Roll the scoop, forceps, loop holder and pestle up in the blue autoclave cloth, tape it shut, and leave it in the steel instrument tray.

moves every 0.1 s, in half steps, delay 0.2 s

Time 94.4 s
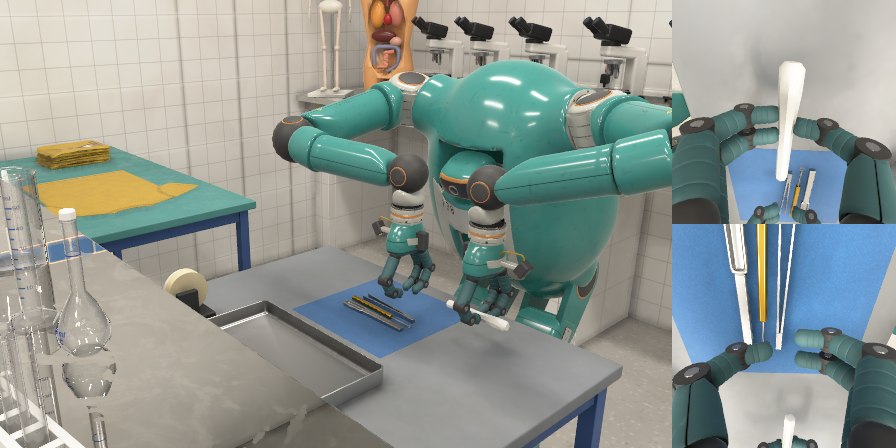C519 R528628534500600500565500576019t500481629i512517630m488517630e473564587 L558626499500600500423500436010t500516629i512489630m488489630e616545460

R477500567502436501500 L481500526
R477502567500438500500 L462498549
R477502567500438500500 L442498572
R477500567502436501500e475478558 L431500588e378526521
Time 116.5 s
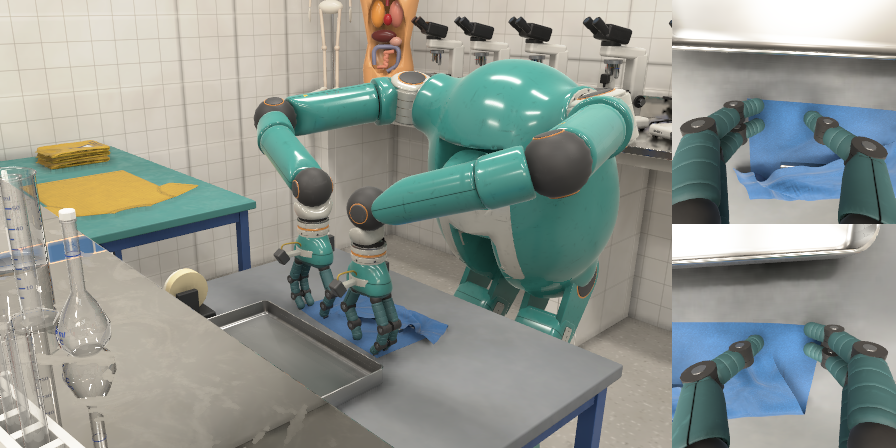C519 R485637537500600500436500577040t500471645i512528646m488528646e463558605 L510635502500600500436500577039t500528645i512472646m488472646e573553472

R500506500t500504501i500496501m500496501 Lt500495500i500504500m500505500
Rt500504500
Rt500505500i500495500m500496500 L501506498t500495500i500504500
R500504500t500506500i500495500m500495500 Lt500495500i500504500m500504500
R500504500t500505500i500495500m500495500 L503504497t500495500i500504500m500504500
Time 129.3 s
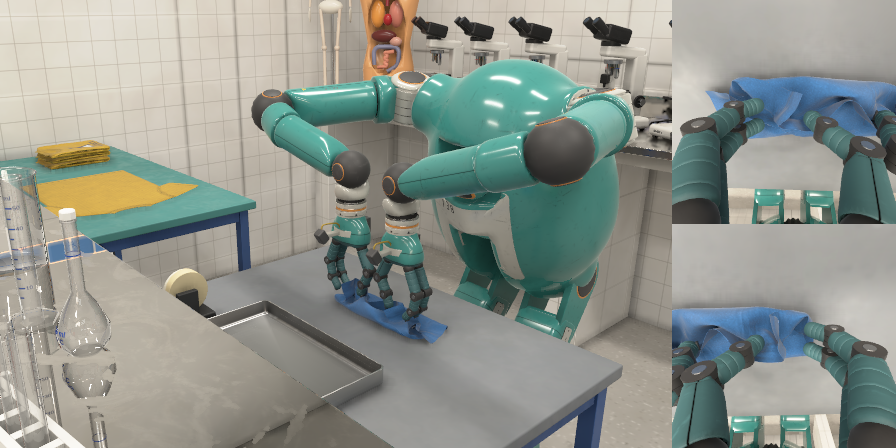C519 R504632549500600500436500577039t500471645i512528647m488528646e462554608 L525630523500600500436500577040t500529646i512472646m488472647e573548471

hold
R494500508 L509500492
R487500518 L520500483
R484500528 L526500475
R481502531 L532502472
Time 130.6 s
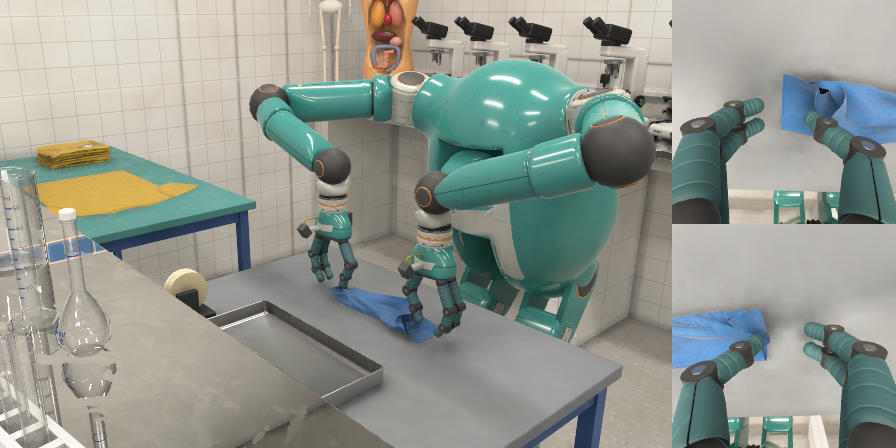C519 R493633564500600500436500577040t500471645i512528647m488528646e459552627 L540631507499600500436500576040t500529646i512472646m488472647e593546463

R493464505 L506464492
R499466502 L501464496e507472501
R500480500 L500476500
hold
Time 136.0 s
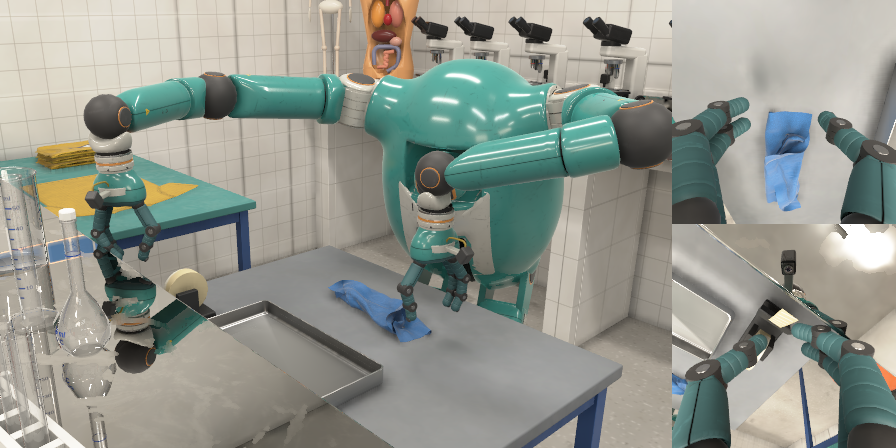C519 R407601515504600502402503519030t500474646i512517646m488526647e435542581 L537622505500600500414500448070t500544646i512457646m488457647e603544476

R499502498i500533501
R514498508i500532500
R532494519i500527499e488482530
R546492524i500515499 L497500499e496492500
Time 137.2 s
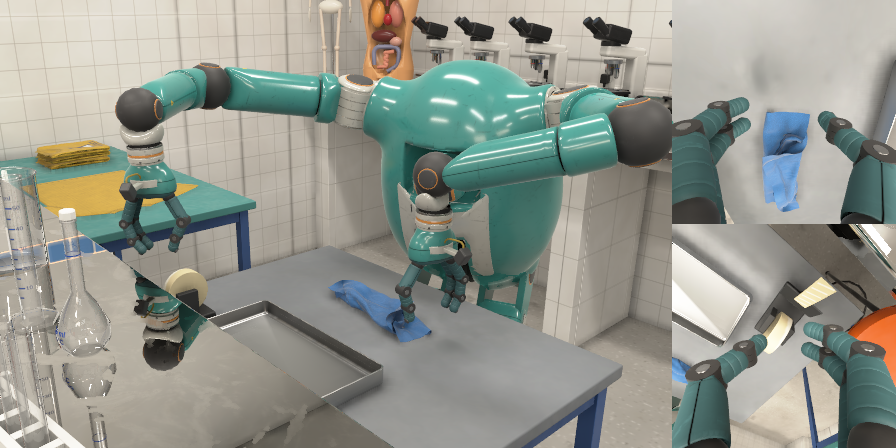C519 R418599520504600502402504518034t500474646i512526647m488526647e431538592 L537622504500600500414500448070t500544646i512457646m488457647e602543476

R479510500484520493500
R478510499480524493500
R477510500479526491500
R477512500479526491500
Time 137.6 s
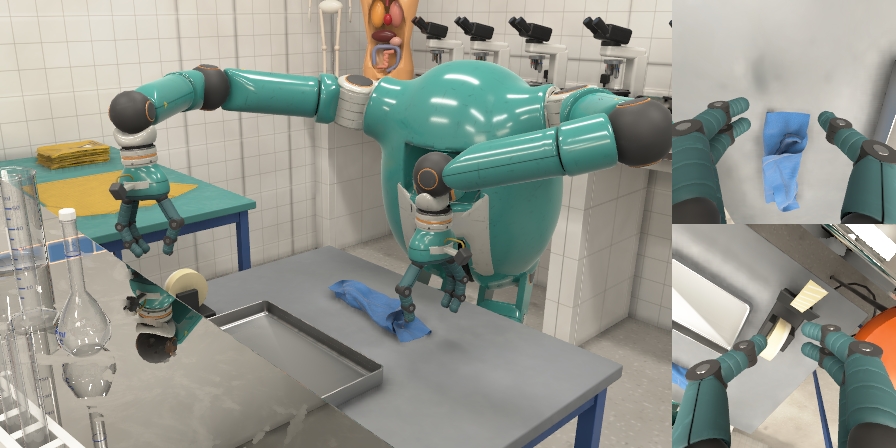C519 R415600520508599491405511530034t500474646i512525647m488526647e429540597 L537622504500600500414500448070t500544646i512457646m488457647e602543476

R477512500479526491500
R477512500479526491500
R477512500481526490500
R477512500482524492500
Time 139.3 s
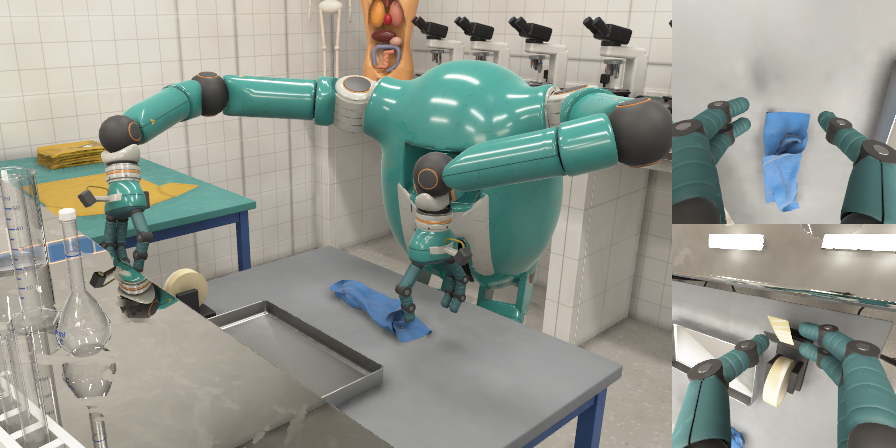C519 R406609516511591459424534555028t500477645i512522647m488523646e427546608 L537622504500600500414500448070t500544646i512457646m488457647e602543476

R501510495
hold
hold
Rt500504500i500495500m500496500
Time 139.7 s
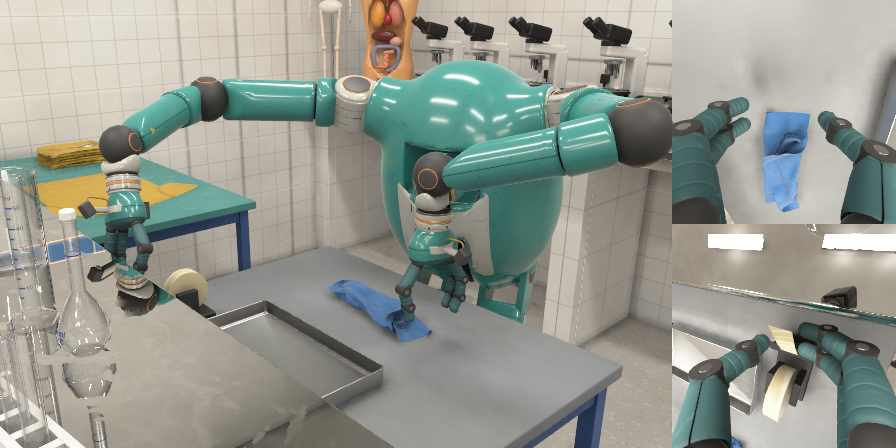C519 R406612514511591459424534555028t500477645i512523647m488522647e427547607 L537622504500600500414500448070t500544646i512457646m488457647e602543476

Rt500505500i500494500m500495500
Rt500505500i500494500m500495500
Rt500505500i500494500m500495500
Rt500505500i500494500m500495500
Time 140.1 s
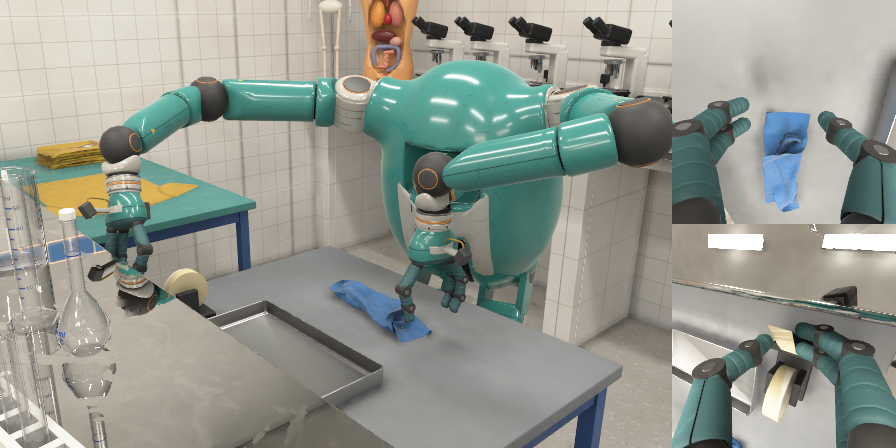C519 R406612514510591459424534555019t500481645i512517647m488518647e427547607 L537622504500600500414500448070t500544646i512457646m488457647e602543476

Rt500505500i500494500m500495500
Rt500505500i500494500m500495500
Rt500505500i500494500m500494500
Rt500505500i500494499m500494499
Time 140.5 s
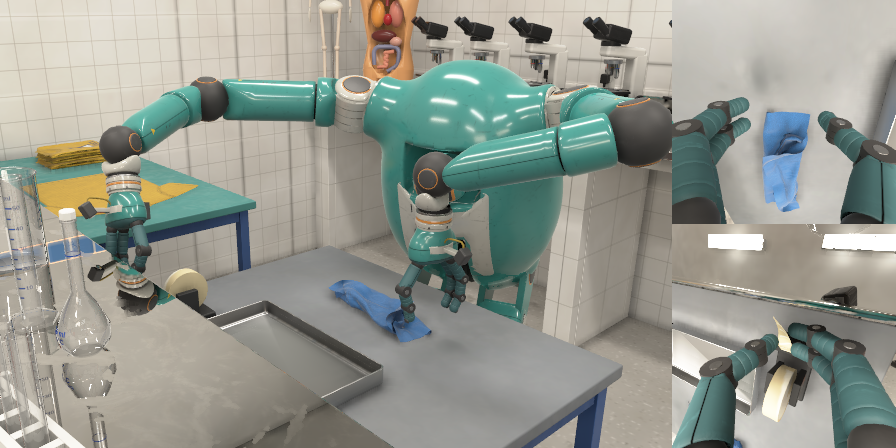C519 R406612514510591459424534555007t500487645i512511647m488513647e427547607 L537622504500600500414500448070t500544646i512457646m488457647e602543476

Rt500505500i500493499m500493499
Rt500505500i500494499m500493499
Rt500505500i500495500
Rt500505500m500494500
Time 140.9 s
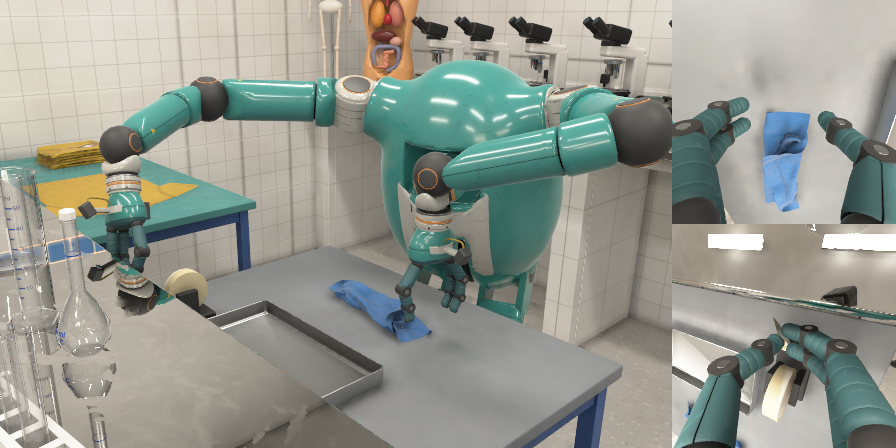C519 R406612514510591459424534556000t500493646i512505647m488507647e427547607 L537622504500600500414500448070t500544646i512457646m488457647e602543476

Rt500505499i500495499m500494499
Rt500503499i500496498m500498499
Rt500507497i500492497m500495498
Rt500510496i500490496m500493497
R502498499
R507494505t500509496
R514488513
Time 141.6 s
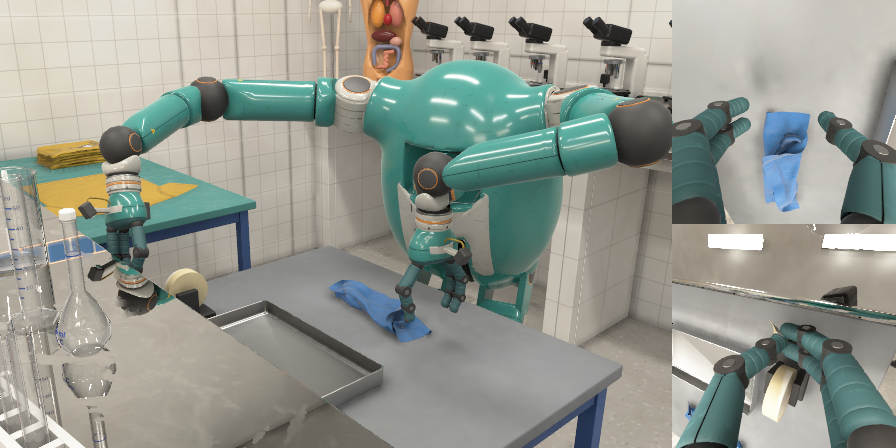C519 R406612514510591459424534555000t500495647i512504648m488505647e427547607 L537622504500600500414500448070t500544646i512457646m488457647e602543476

R522486517
R525484520
R524478521
R521472520
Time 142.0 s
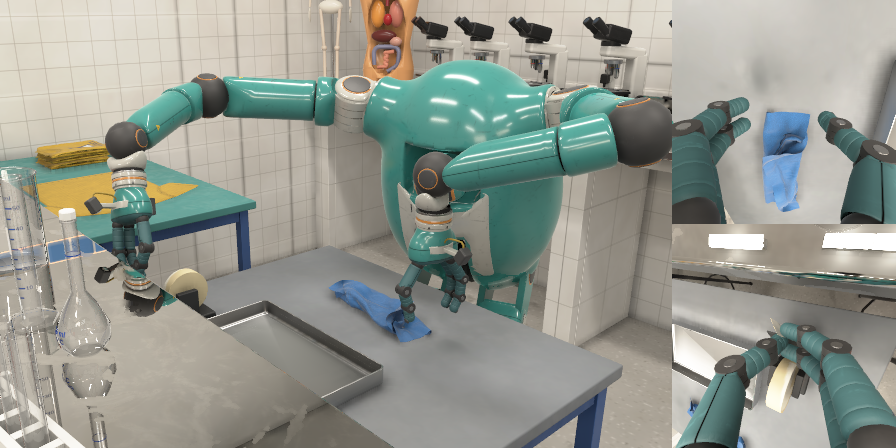C519 R411609518510591459424534555000t500496646i512504648m488502646e427544612 L537622504500600500414500448070t500544646i512457646m488457647e602543476

R518462515e503470517
R520452511502500499500e504472514
R535454512504496500500
R557468515508494502500
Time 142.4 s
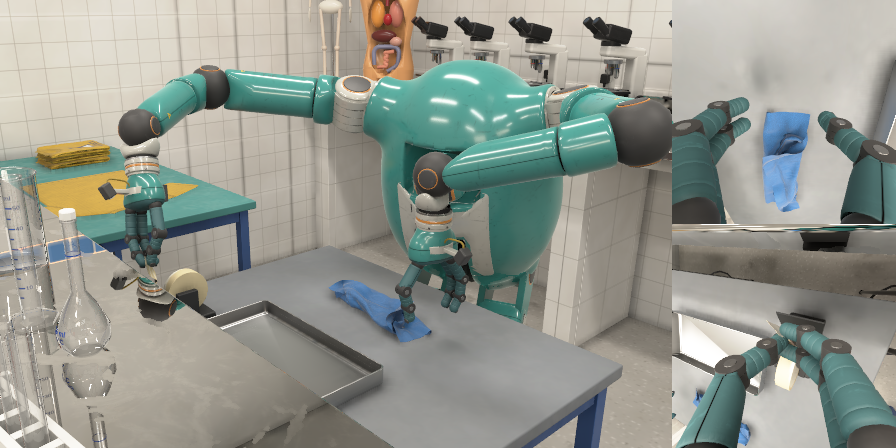C519 R414602521510591459424534556000t500496646i512504648m488502646e427539617 L537622504500600500414500448070t500544646i512457646m488457647e602542476

R582474517509492504500
R602484520512490505500
R611494524514488504500
R613502523514488504500
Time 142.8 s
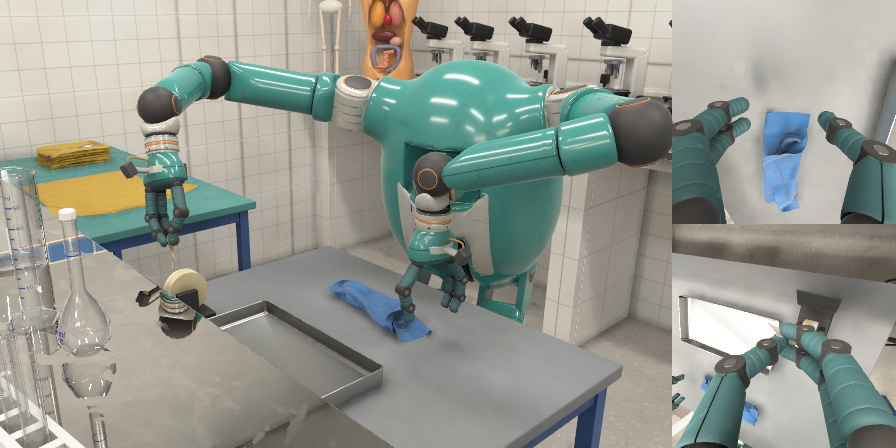C519 R428596524510593465421529554000t500496646i512504648m488502646e428535619 L537622504500600500414500448070t500544646i512457646m488457647e602543476

R612512521513490502500
R612518521513490502500e503496468
R613520523514488504500
R611518524514488504500
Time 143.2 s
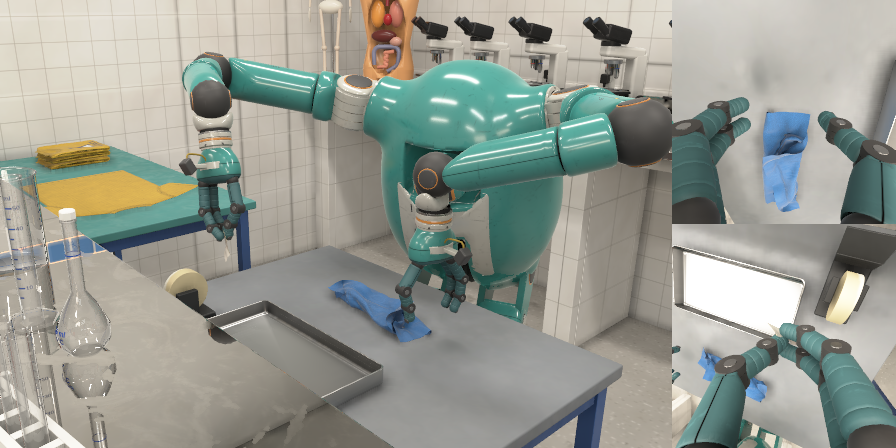C519 R455597530510596476415521549000t500496646i512504648m488502646e428534615 L537622504500600500414500448070t500544646i512457646m488457647e602543476

R611520524514488501500
R610520522514488501500
R612520521514488501500
R613520523514488501500e520508407
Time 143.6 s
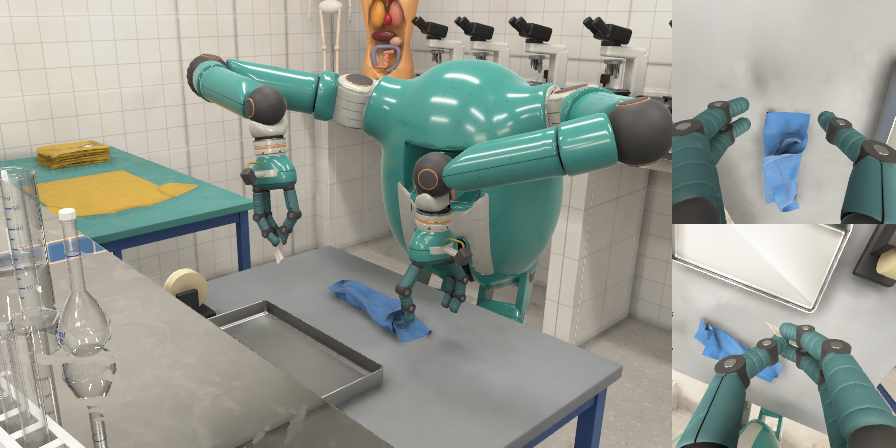C519 R479601535509599486411514543000t500496646i512504648m488502646e429536602 L537622504500600500414500448070t500544646i512457646m488457647e602542476

R611520524512488500500e530506404
R611520524512488500500
R609520520513488499500 L500498500
R604524520514490501500
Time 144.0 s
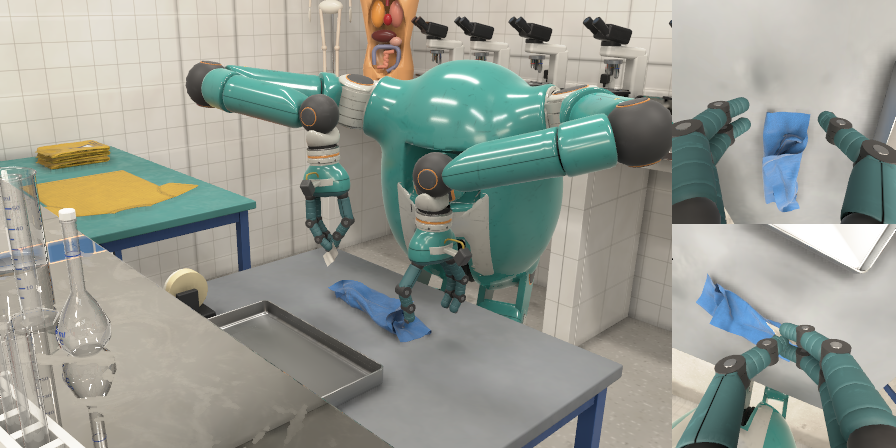C519 R503606540509600496407510536000t500496646i512504648m488502646e435538581 L537622504500600500414500448070t500544646i512457646m488457647e602543476

R589530518510492501500
R568534514506494499500
R544538509
R524534505
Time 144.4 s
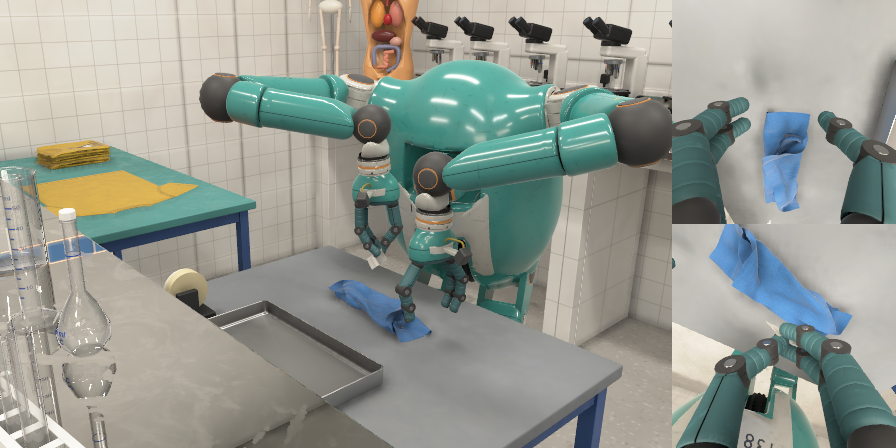C519 R522612544508600505405506531000t500496646i512504648m488502646e447544562 L537622504500600500414500448070t500544646i512457646m488457647e602543476

R511520503
R504506502500500500500
hold
R500500500
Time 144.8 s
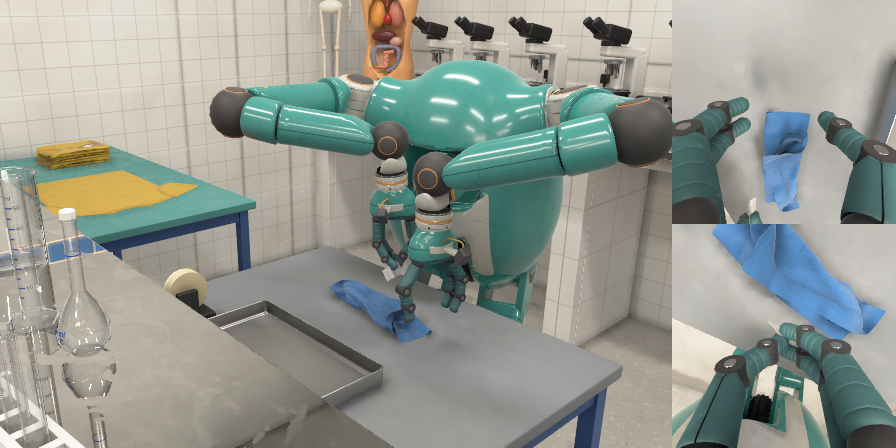C519 R526617545509600505405507531000t500496646i512504648m488502646e449547559 L537622504500600500414500448070t500544646i512457646m488457647e602543476

R499502498499500498500
R497506502494500494500e486500515
R494514506489502488500
R490520506486504483500
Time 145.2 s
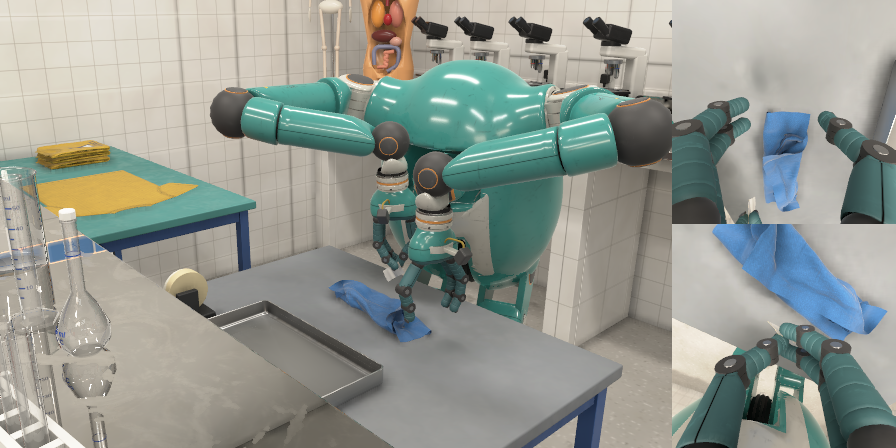C519 R526617544509599504405508530000t500496646i512504648m488502646e448547560 L537622504500600500414500448070t500544646i512457646m488457647e602543476

R488524507484504480500
R487520505487502485500
R487514501491500492500
R485506495492500498500
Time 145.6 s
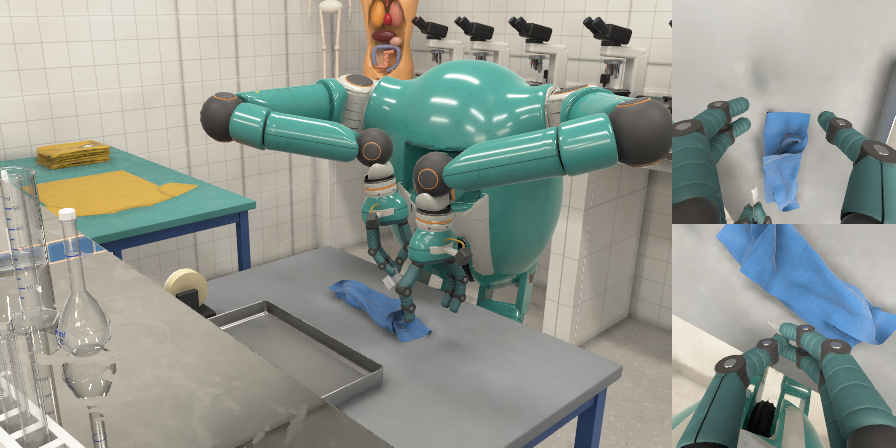C519 R524621546521597493408522531000t500496646i512504648m488502646e440553571 L537622504500600500414500448070t500544646i512457646m488457647e602543476

R486502492494502501500
R487502494495502503500
R490502494498500504500
R494500497
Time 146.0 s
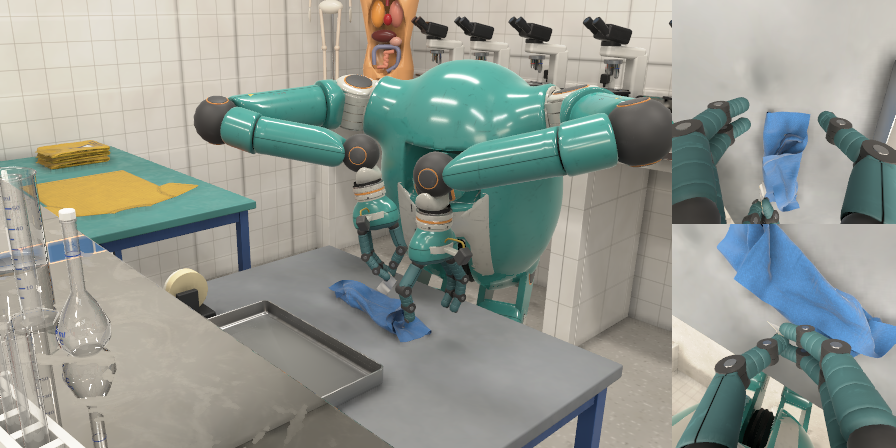C519 R521623544522597487408525530000t500496646i512504648m488502646e438553574 L537622504500600500414500448070t500544646i512457646m488457647e602543476

hold
hold
hold
R495504496
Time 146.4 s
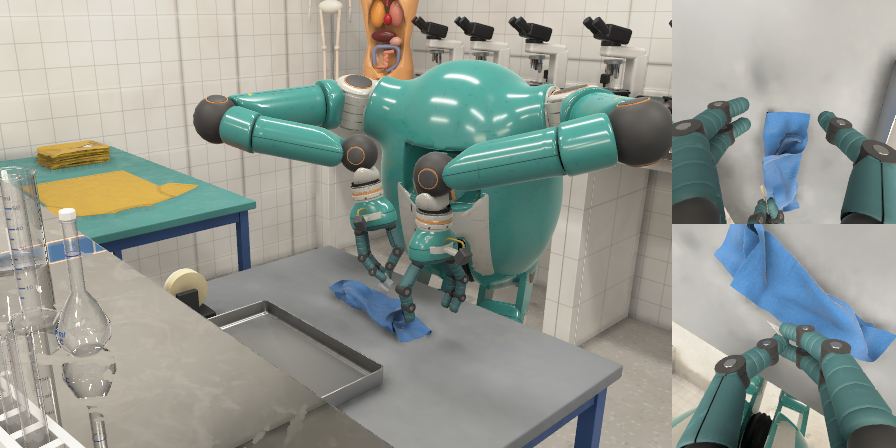C519 R520623544521597487408524530000t500496646i512504648m488502646e437553575 L537622504500600500414500448070t500544646i512457646m488457647e602543476

R489506493499500503500
R485510490499500505500
R484514488499500505500
R484516488502502508500
R487516489504506511500
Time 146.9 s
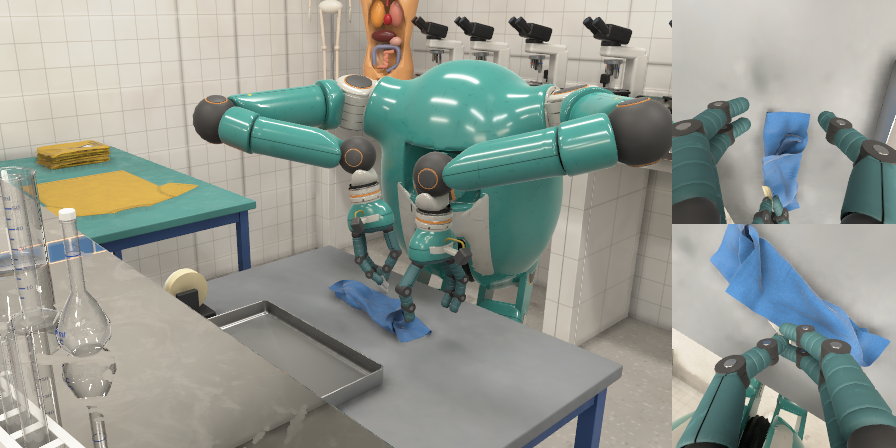C519 R517625542519597487407522530000t500496646i512504648m488502646e437553575 L537622504500600500414500448070t500544646i512457646m488457647e602543476

R494514490507510517500
R498512492512514521500
R500510493514518524500e546494439
R503510494515520526500e552494438
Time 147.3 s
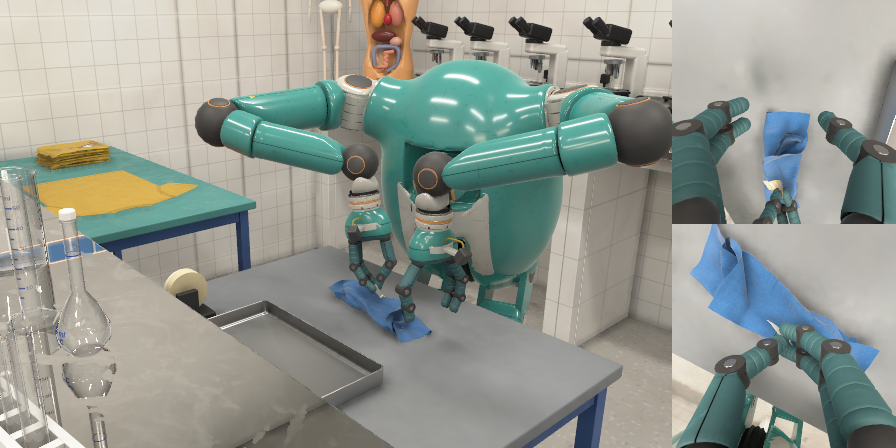C519 R515628540507599492408509537000t500496646i512504648m488502646e442554568 L537622504500600500414500448070t500544646i512457646m488457647e602543476

R504510495515520526500e554498441
R504508495515520526500
R503508494517520525500
R505506493516520523500
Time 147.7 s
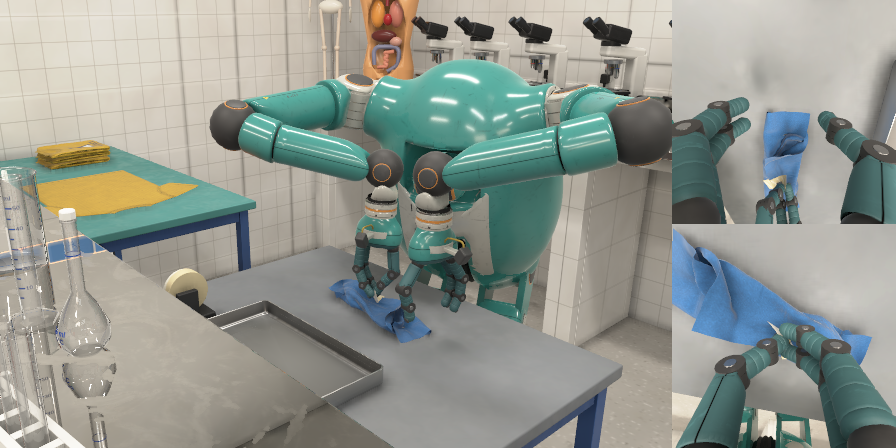C519 R515630539490599502413490549000t500496646i512504648m488502646e452554556 L537622504500600500414500448070t500544646i512457646m488457647e602543476

R504506495514516520500
R502506496512514516500
R502504499508508509500
hold
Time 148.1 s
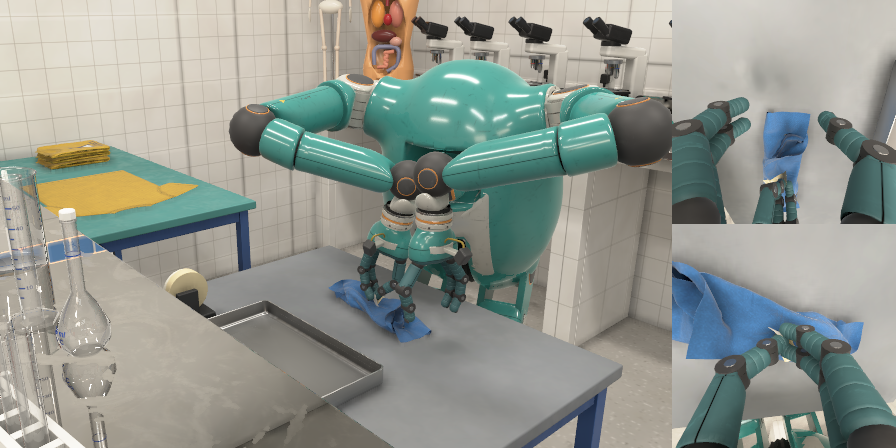C519 R515631538474595516425469558000t500496646i512504648m488502646e462555548 L537622504500600500414500448070t500544646i512457646m488457647e602542476

R500500500
hold
hold
hold
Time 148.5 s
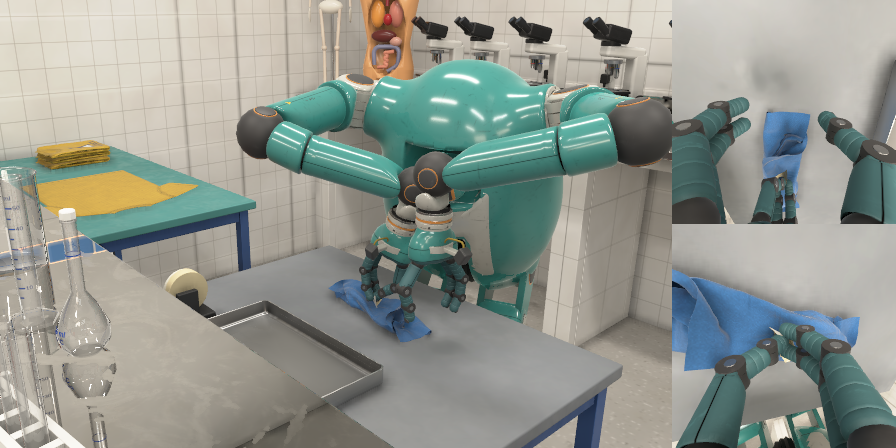C519 R515631538473595518426467558000t500496646i512504648m488502646e463555548 L537622504500600500414500448070t500544646i512457646m488457647e602542476

R500502500
R500504500
R500508500
R500510500
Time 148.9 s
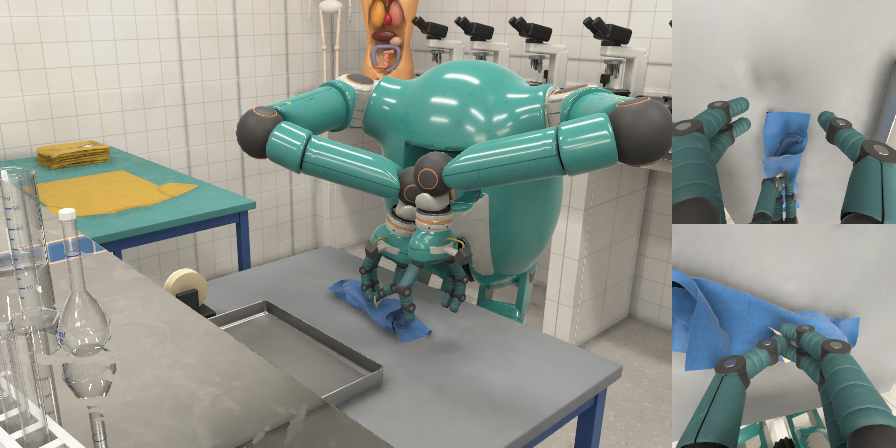C519 R515631538473595518426468558000t500496646i512504648m488502646e463555548 L537622504500600500414500448070t500544646i512457646m488457647e602542476

R500510500
R500510500
R500510500
R500500500
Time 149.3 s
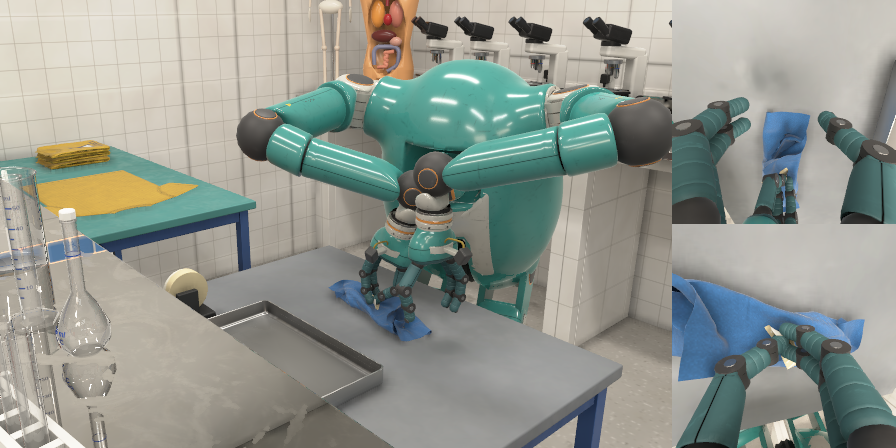C519 R515634538473595518426468558000t500497646i512504648m488502646e463556548 L537622504500600500414500448070t500544646i512457646m488457647e602542476

hold
hold
hold
hold
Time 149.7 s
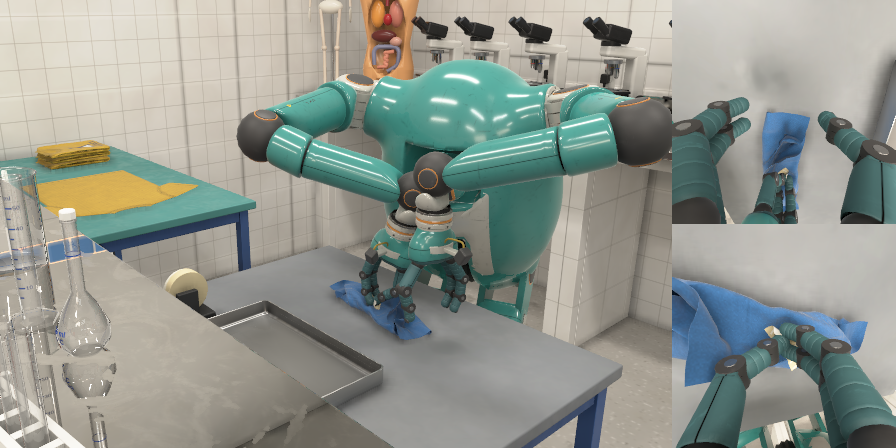C519 R515634538473595518426468558000t500497646i512504648m488502646e463556548 L537622504500600500414500448070t500544646i512457646m488457647e602543476

hold
R497500502
R494498506t500506497i500493496m500497498
R494498506t500497499i500502498m500504500
R495498503i500501498m500502500
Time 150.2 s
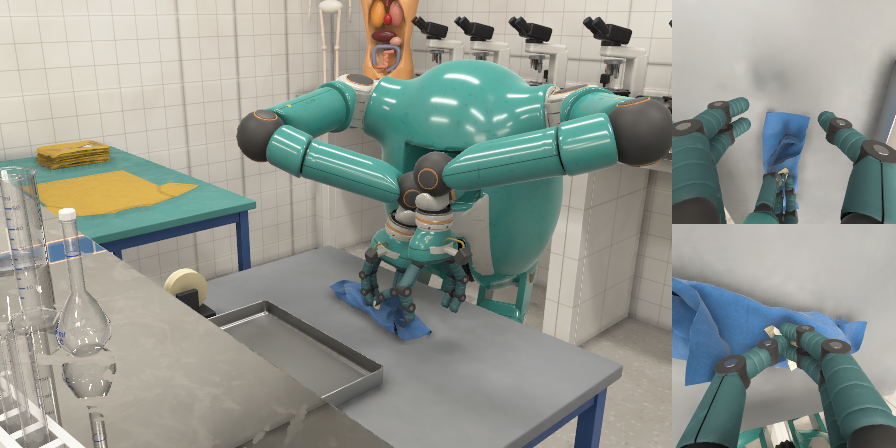C519 R515633539473595518426468558000t500497646i512504648m488503646e462556548 L537622504500600500414500448070t500544646i512457646m488457647e602542476

R497500502t500488500i500510499m500511500
R497498502t500493501i500505500m500505501
R496498505t500486501i500513500m500511501
Rt500492500i500505500m500504500
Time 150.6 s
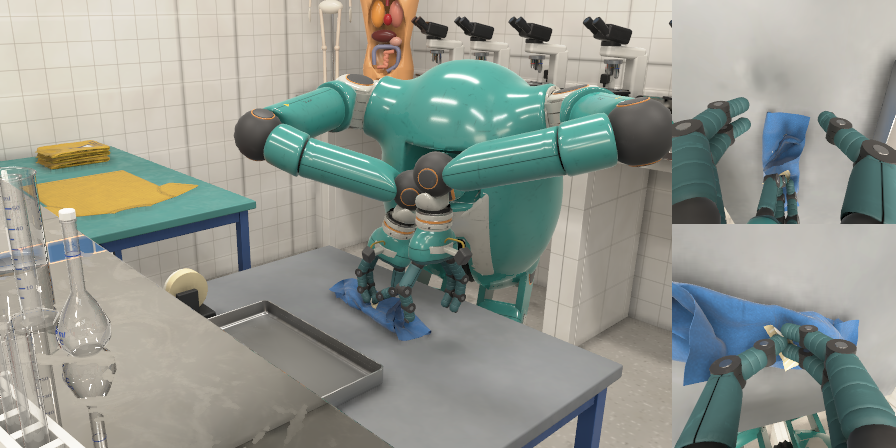C519 R514633539473595518426468558003t500489645i512510646m488510646e461556549 L537622504500600500414500448070t500544646i512457646m488457647e602542476

R497500502t500490500i500509500m500510500
R497500502t500495500i500503500m500505500
R495498503t500491500i500507500m500508500
R495498503t500491501
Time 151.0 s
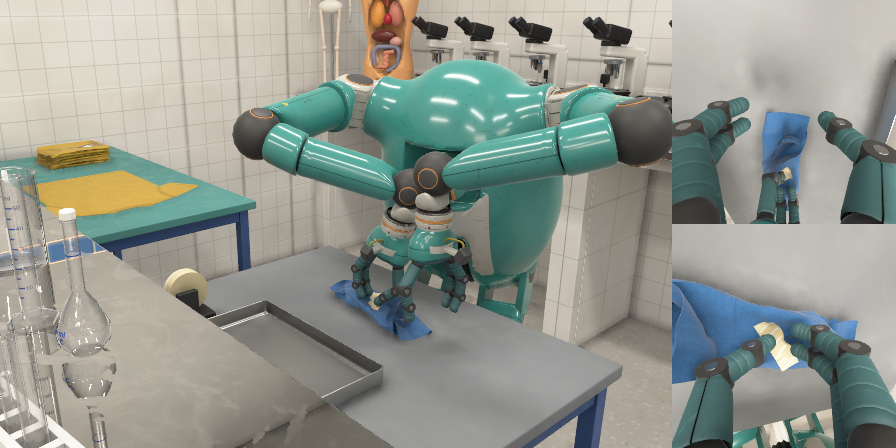C519 R513633540473595518426468558019t500481645i512517647m488517647e460556549 L537622504500600500414500448070t500544646i512457646m488457647e602542476

Rt500492501
R498500504t500494501
hold
Rt500501500i500498499m500498499
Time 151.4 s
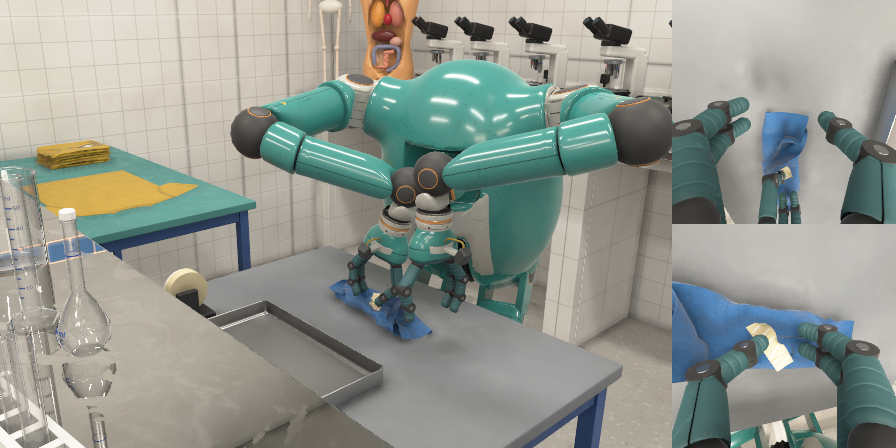C519 R512632540473595518426468558031t500475645i512523647m488523647e460555550 L537622504500600500414500448070t500544646i512457646m488457647e602542476

R500502500t500506499i500495499m500495499
Rt500507499i500495499m500495499
hold
Ri500497500m500497500
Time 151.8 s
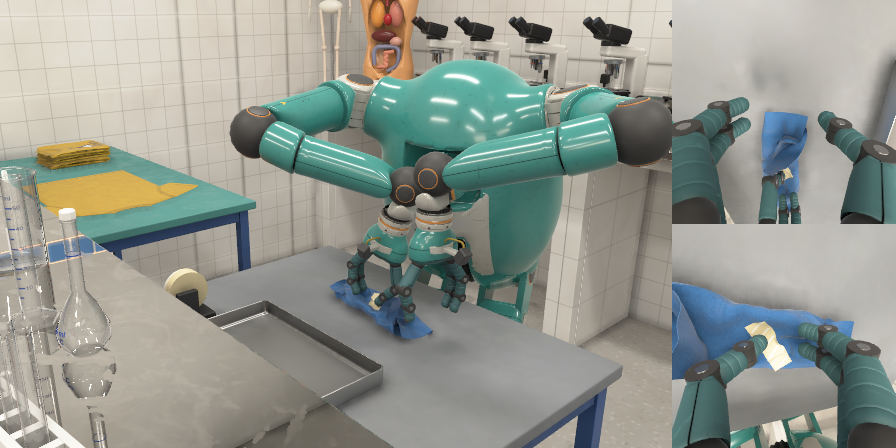C519 R512632541473595518426468558026t500477644i512520646m488520646e459555550 L537622504500600500414500448070t500544646i512457646m488457647e602543476

Ri500499500
Rm500499500
R500498500t500498500i500501500m500501500
R498494501t500495501i500506501m500506501
R495492503t500491501i500510501m500511501
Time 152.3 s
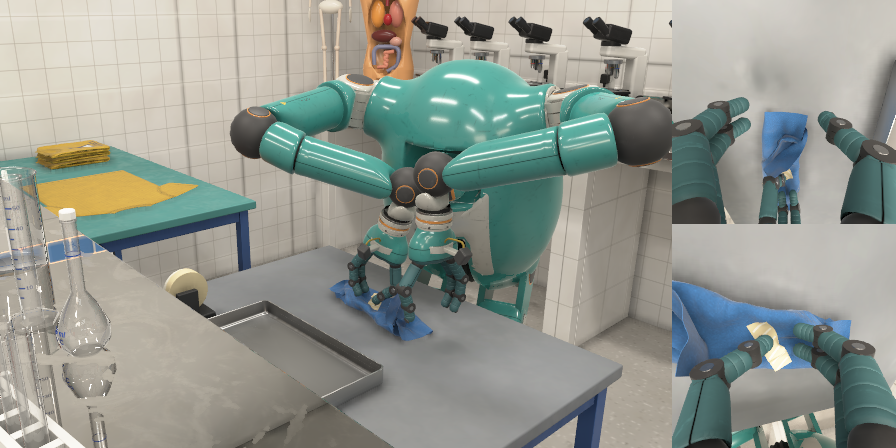C519 R512632541473595518426468558020t500480644i512517646m488517646e459555550 L537622504500600500414500448070t500544646i512457646m488457647e602542476

R495490503t500491501i500510501m500511501
R493490500m500507500
R489492493
R489498488
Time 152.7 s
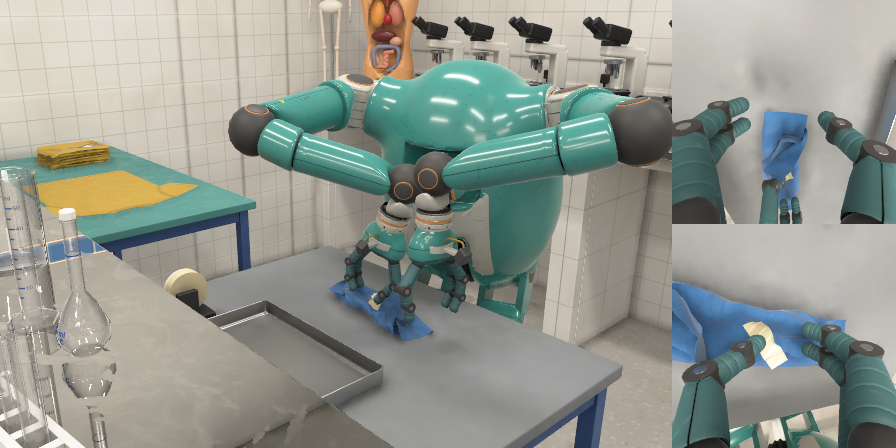C519 R511630541473595518425468558040t500470645i512528647m488528647e458554551 L537622504500600500414500448070t500544646i512457646m488457647e602542476

R490504487
R494508490
R498510497
R502502503
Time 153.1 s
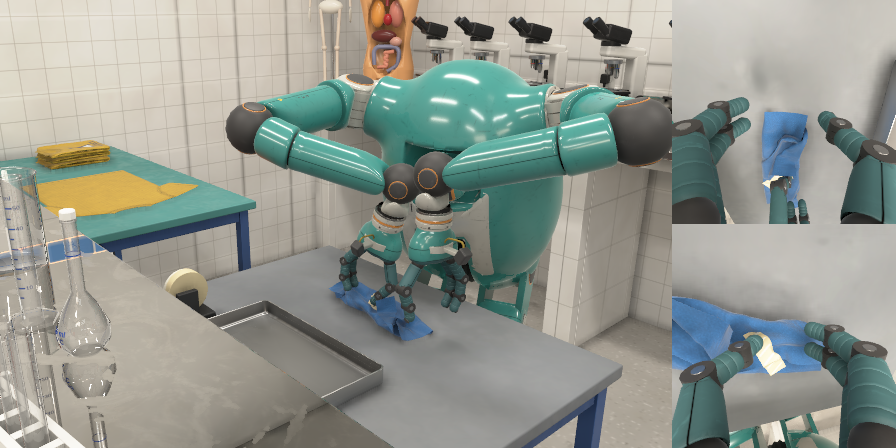C519 R509631538473595518426468558041t500470645i512528647m488529646e457554552 L537622504500600500414500448070t500544646i512457646m488457647e602542476

R503490510
R506484522
R511486535
R514492540
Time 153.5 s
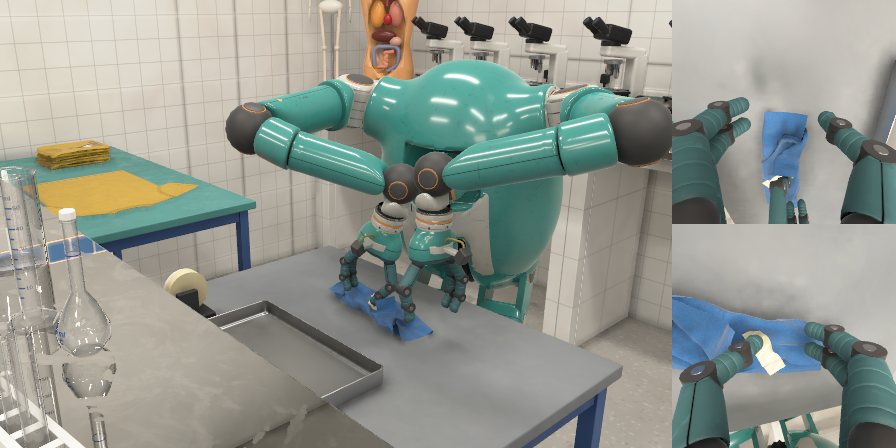C519 R510629541473595518426468558041t500470645i512528647m488529646e457553552 L537622504500600500414500448070t500544646i512457646m488457647e602542476

R513500539
R508508530
R506514518
R503510510
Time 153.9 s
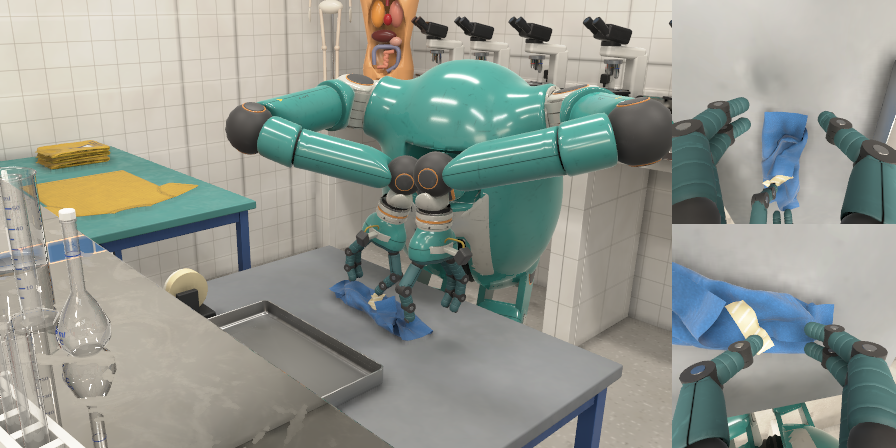C519 R512629549473595517426468558041t500470645i512528647m488529646e457554552 L537622504500600500414500448070t500544646i512457646m488457647e602542476

R504502507
R508496509
R511494515
R511498515
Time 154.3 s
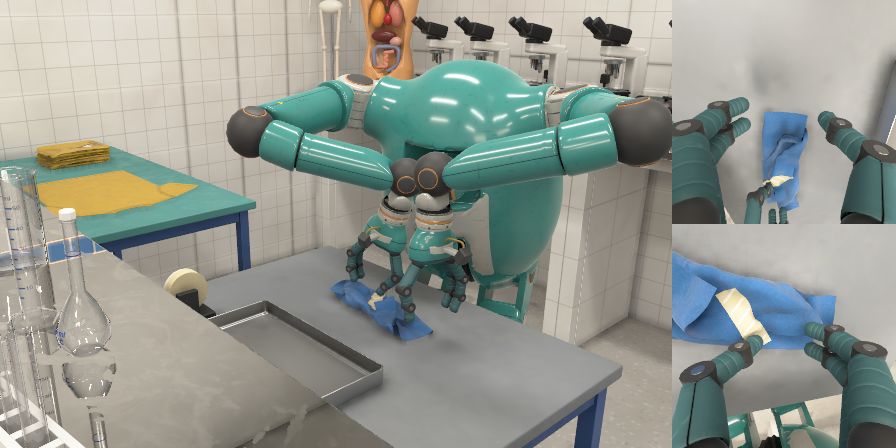C519 R513630551473595518426468558041t500470645i512528647m488529646e458555551 L537622504500600500414500448070t500544646i512457646m488457647e602542476

R507506512
R504512507
R501512502
hold
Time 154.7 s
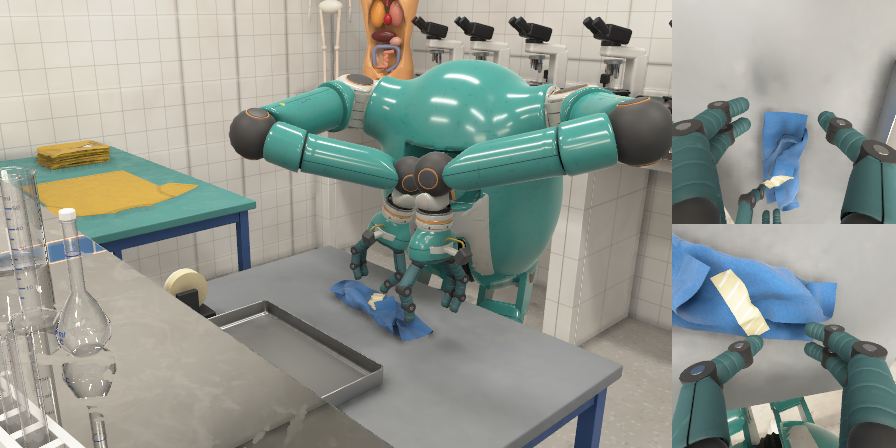C519 R515631553473595518426468558041t500470645i512528647m488529646e459557551 L537622504500600500414500448070t500544646i512457646m488457647e602542476

R500496500
R500484504
R499474510
R497468511
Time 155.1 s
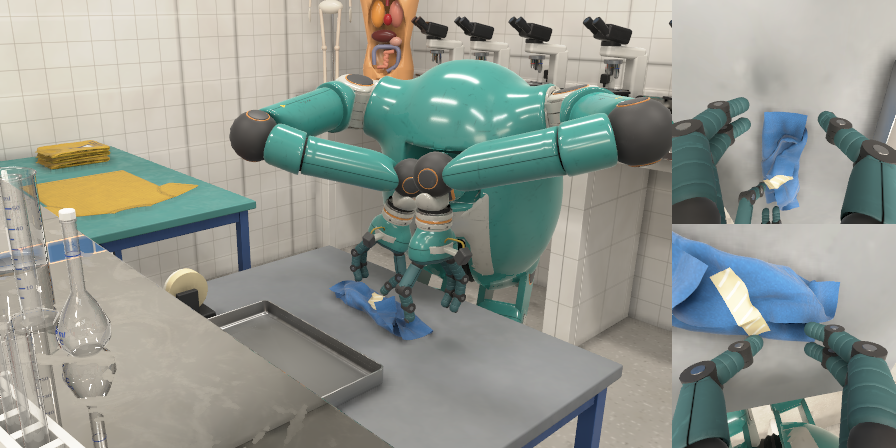C519 R515630554473595518426468558041t500470645i512528647m488529646e459556551 L537622504500600500414500448070t500544646i512457646m488457647e602542476

R494466510
R493476508
R498490504
hold
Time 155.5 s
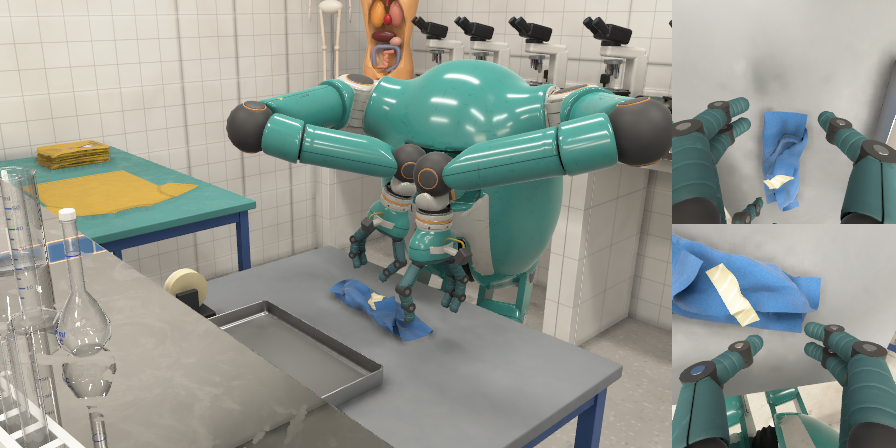C519 R514624556473595518426468558041t500470645i512528647m488529646e457552552 L537622504500600500414500448070t500544646i512457646m488457647e602542476

hold
R499500498500498500500t500499500i500502500m500501500 Lt500501500i500499500m500499500
R496500500500486496500t500491500i500510500m500510500e496490505 L496502505t500507500i500492500m500492500
R491502501499470491500t500482500i500518500m500518500 L491502512t500507500
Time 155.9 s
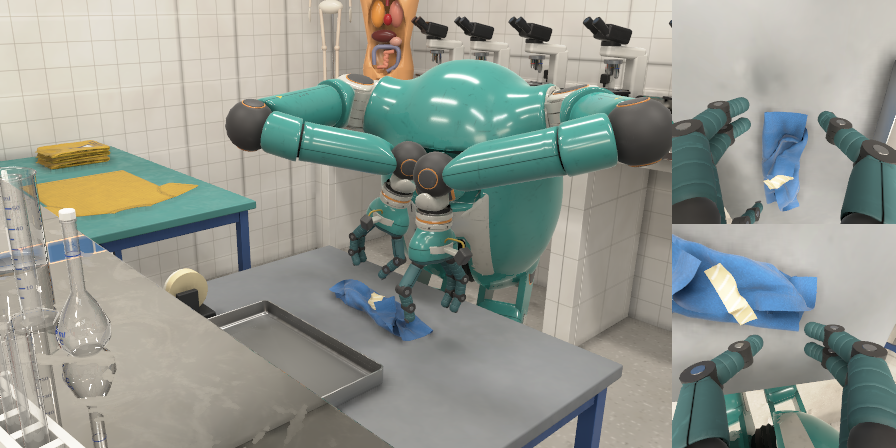C519 R514624556473595517424468557043t500469645i512530647m488529646e457552552 L537622504500600500414500448071t500545646i512457647m488457647e602542476

R487502501500456488500t500481500i500519500m500519500 L487504517
R483504503501448486500m500513500 L485504518
R482502501500446484500 L484506521
R482502501502444483500 L484506521500498500500
